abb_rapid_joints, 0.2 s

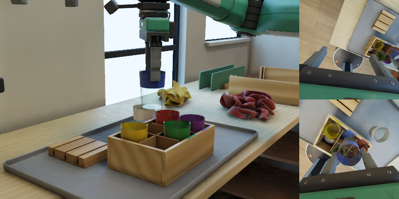R joints 90 43 -76 109 94 -103 35, 545 -185 206, 0 0 -100, 53 -85 0, 58. L joints 119 25 -98 84 116 -97 59, 602 92 355, 0 0 -100, 0 -100 0, 110. Torso joints 550. Base. Camera 255 534 331, 37 -90 -23, -92 -38 1
T_ROB_R: MoveAbsJ [89.7,42.7,-76.4,108.8,93.7,-102.8,34.5], vmax, fine, tool0;
T_ROB_R: g_MoveTo 57.9;
T_ROB_L: MoveAbsJ [119.4,24.5,-97.9,84.2,115.9,-97.3,59.5], vmax, fine, tool0;
T_ROB_L: g_MoveTo 110.0;
Set_torso [550.2];
Set_base [0.0,0.0,0.0];

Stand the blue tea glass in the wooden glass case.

T_ROB_R: MoveAbsJ [89.4,42.1,-76.4,109.3,93.7,-102.4,35.5], vmax, fine, tool0;
T_ROB_R: g_MoveTo 51.9;
Set_base [0.0,0.1,0.0];
